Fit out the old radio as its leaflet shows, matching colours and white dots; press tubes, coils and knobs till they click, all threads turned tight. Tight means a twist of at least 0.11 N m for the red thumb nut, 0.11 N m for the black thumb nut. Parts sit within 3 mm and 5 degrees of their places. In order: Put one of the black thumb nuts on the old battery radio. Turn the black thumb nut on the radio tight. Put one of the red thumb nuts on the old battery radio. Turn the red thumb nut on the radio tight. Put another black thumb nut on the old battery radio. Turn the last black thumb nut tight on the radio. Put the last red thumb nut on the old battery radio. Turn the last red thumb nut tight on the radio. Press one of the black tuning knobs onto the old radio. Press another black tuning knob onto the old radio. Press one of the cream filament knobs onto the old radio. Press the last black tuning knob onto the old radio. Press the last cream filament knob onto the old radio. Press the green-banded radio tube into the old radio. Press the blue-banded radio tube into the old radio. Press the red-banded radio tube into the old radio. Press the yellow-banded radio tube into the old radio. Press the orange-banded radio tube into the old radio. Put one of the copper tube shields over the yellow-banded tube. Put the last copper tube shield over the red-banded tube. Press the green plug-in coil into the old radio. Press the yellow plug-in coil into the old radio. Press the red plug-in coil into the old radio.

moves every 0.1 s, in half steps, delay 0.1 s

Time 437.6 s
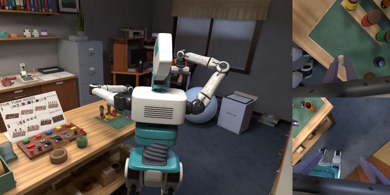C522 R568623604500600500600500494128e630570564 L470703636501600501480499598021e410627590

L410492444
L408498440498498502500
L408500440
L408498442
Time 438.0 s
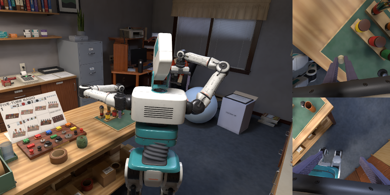C522 R568623604500600500600500494128e630570564 L452700624500600501480499598021e397626572

L408498442
L408498440
L408498440
L408498442
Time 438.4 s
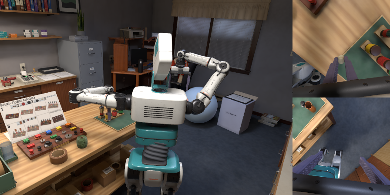C522 R568623604500600500600500494128e630570564 L431700611500600501479499598021e390626548

L408498442e503504403
L408498442e510506407
L408498442e514508414
L408498442
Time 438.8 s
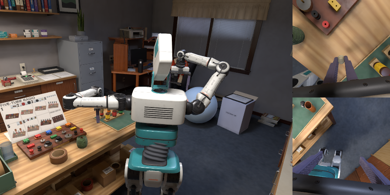C522 R568623604500600500600500494128e630571564 L411699598500600501479500598021e390626526

L408500440
L408498442
L408498442e519504448
L408498442e518506456
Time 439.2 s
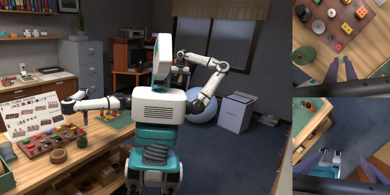C522 R568623604500600500600500494128e630570564 L390699585500600501479500598021e394626510

L408498442498498500500e515504466
L408498442
L408498442
L408498442
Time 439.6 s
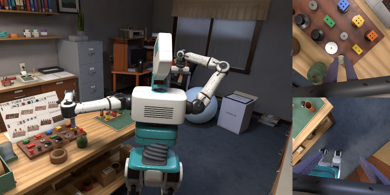C522 R568623604500600500600500494128e630570564 L370698572501600500478500598021e397627502

L408498442e505502491
L408498442e500504500
L408498442e497502510
L408498442e490500521
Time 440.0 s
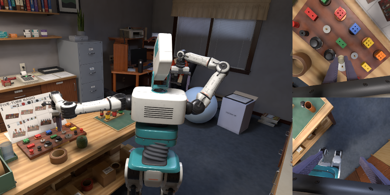C522 R568623604500600500600500494128e630571564 L350698559501600500478500598021e397627501

L410500444e485500532
L417506451
L443522469
L472534484
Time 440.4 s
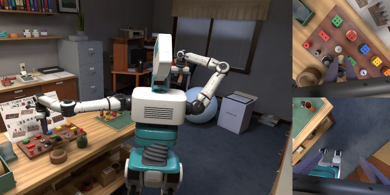C522 R568623604500600500600500494128e630571564 L330698547501600500478500598021e394628508

L489524495
L498508500500498502500
hold
hold
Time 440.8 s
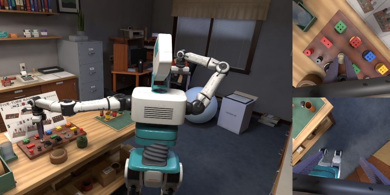C522 R568623604500600500600500494128e630571564 L327703544500600500478500598021e393629511

hold
hold
L500508500
L500516500
L498518502
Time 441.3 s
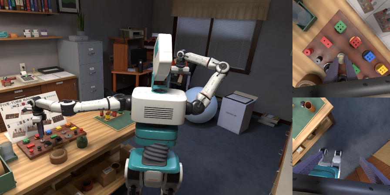C522 R568623604500600500600500494128e630571564 L327704544500600500478500597021e393629510

L498514502
L500512500
L500512498
L500508500
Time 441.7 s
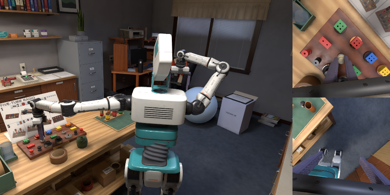C522 R568623604500600500600500494128e630571564 L327707545500600500478500597021e393630511

hold
hold
hold
L500508500
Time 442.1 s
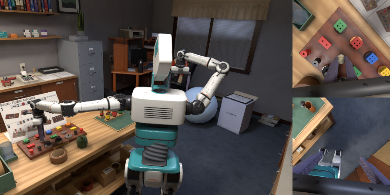C522 R568623604500600500600500494128e630571564 L327708545500600500478500597021e393630511

L500516500
L500522500
L500530500
L500530500
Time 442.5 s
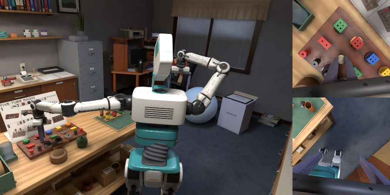C522 R569623604499600500600501494128e630571564 L327709544499600500477500597021e393630512

L500528500
L500518500
L500510500
L500508500
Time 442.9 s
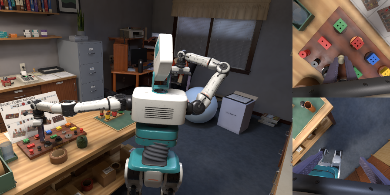C522 R569623604500600500600500494128e630571564 L327709544499600500478500597021e393630512

hold
hold
L500500500
L500494500
L500492500
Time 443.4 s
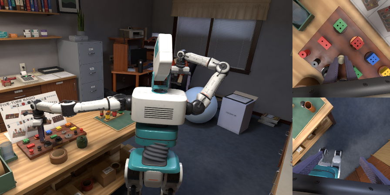C522 R568623604500600500600500494128e630571564 L327709544499600500478500597021e393630511

hold
L500492500500500500500
hold
L500492500500500500524
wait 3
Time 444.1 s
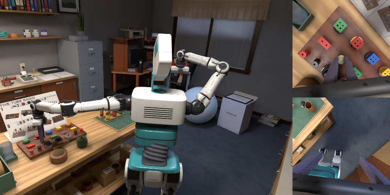C522 R568623604500600500600500494128e630571564 L327709544500600500478500598021e393630511

hold
L500502500
L500498500e498506502
L504474504e505500491
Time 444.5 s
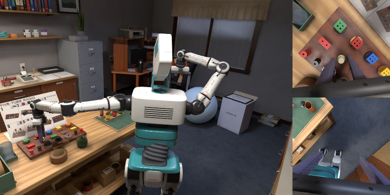C522 R568623604500600500600500494128e630571564 L327708545500600500478500598045e393630511

L513452511
L539454533
L563470556
L577486569
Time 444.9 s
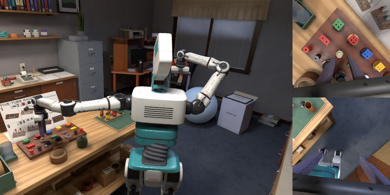C522 R568623604500600500600500494128e630570564 L331701548500600500478500598045e394628508

L583496575e505502489
L585500575e500508500
L583500577
L583500577
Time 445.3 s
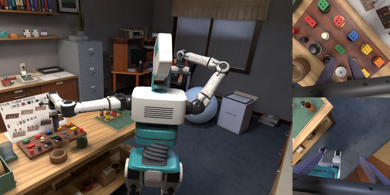C522 R568623604500600500600500494128e630570564 L348699564499600500478500598045e395627505

L585500575
L585498575502502498500e489502529
L583498575e487508537
L583498577
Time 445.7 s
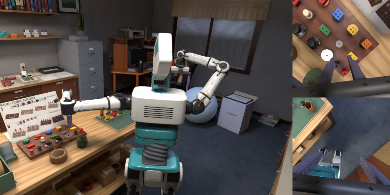C522 R568623604500600500600500494128e630570564 L367698580499600500478500598045e394627510

L583500575
L583500573
L581498575
L581498575
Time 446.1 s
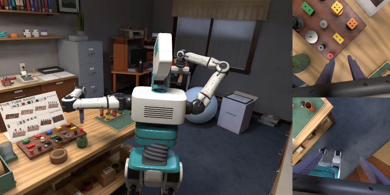C522 R568623604500600500600500494128e630570564 L385698597499600500479500598045e390626522

L583498575
L583498575
L583500573
L581500573500502500500
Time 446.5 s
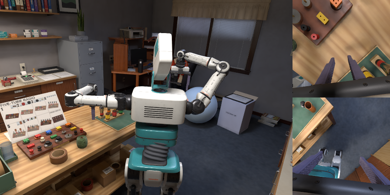C522 R568623604500600500600500494128e630570564 L403698613500600500479500598045e389626540

L581498575
L581498575
Re498500500 L581498575e531492592
L583498575
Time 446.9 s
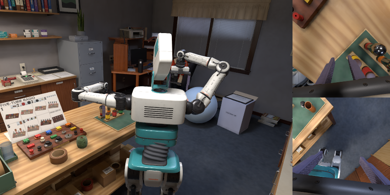C522 R568623604500600500600500494128e630570564 L422697630499600499479500598045e393626561

L583496575
L583500573
L581500573
L581498575
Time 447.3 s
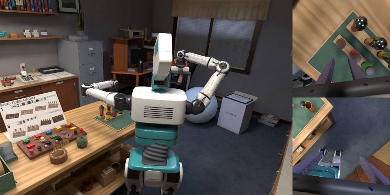C522 R568623604500600500600500494128e630570564 L440697646499600499479501598045e403625582

L581498575
L581498575502502500500
L581498575
L581500575
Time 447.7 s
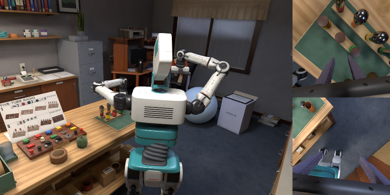C522 R568623604500600500600500494128e630570564 L458697663500600499480501598045e420625599

L579506571
L563530556
L542552540
L520558524
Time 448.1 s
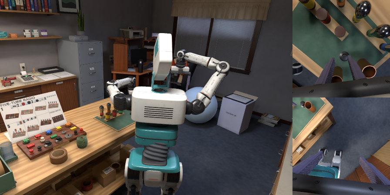C522 R568623604500600500600500494128e630570564 L475699677500600499480501598045e442627610

L505550510
L496530502
hold
L498502500
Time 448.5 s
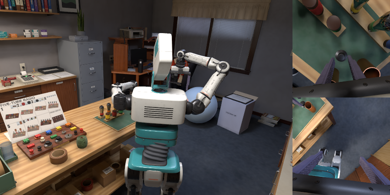C522 R568623604500600500600500494128e630570564 L478709680500600499480501598045e449633612

hold
L500504500
L500518500
L500532498
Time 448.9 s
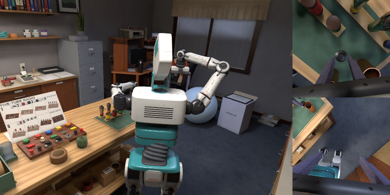C522 R568623604500600500600500494128e630570564 L478710680500600500480500598045e448633612

L500534500
L500528500
L500516500
hold
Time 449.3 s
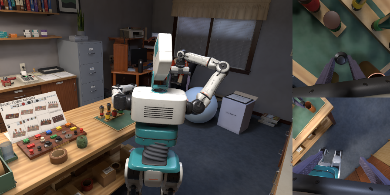C522 R568623604500600500600500494128e630570564 L478717680500600500480500598045e450636612

L500500500
hold
L500500500500500500460
L500500500500500500460
L500500500500500500460
hold
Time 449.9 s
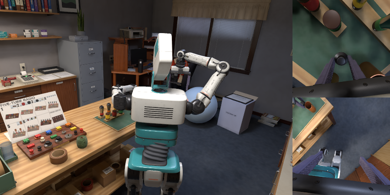C522 R568623604500600500600500494128e630570564 L478717680500600500480500598045e450637612

L500500500500500500471
hold
L500496500
L500476500
L498450500
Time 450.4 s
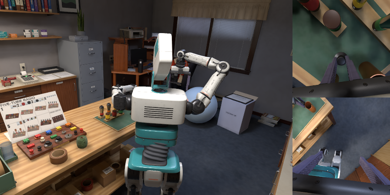C522 R568623604500600500600500494128e630570564 L478717680500600500480500598028e450636612

L494430497500502500500
L485422489500504498500
L464428477500508498500
L443440465498512500500
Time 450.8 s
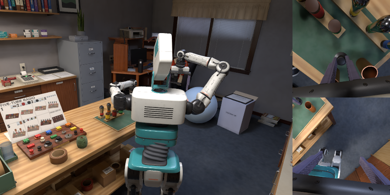C522 R568623604500600500600500494128e630570564 L476703679500600501482499598028e444629611

L428460456498514500500e420472463
L417476451498516500500
L413486448498518500500
L413486446498518500500
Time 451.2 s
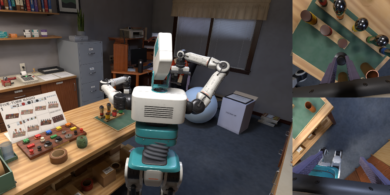C522 R568623604500600500600500494128e630570564 L461693670500600501492499600028e426623603

L415484446498518500500
L415484448498518500500
L413486448498516500500
L413486448498516500500
